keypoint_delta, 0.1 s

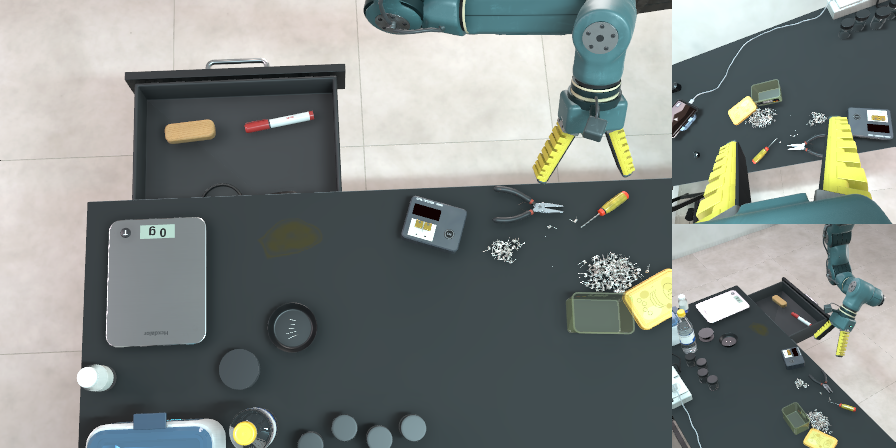R 364 1025 316, 9 79 -61, -100 6 -7, 92. Base. Camera 1339, 0 97 23, 100 0 0

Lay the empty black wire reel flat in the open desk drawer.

R489503495499492490501508510 B500500500
